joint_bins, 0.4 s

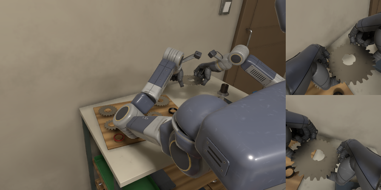R joints 39 70 -60 92 54 -76 49, 596 -127 942, 7 36 -93, 100 -4 6, 11, tips 17 29 106, 17 66 108, 6 43 74, -10 40 66, -21 39 60. L joints 12 70 -53 77 48 -74 43, 607 -40 942, -1 -35 -94, -97 23 -7, 11, tips 18 -29 106, 17 -66 108, 6 -44 74, -10 -40 66, -21 -39 60. Torso joints 462. Base. Camera -189 441 1405, 81 -30 -51, -32 -95 4

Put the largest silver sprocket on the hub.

163 121 138 136 148 124 95 26 128 128 129 128 128 128 128 128 128 128 128 128 128 128 128 93 137 125 114 113 127 153 27 127 129 127 128 128 128 128 128 128 128 128 128 128 128 128 129 128 128 128
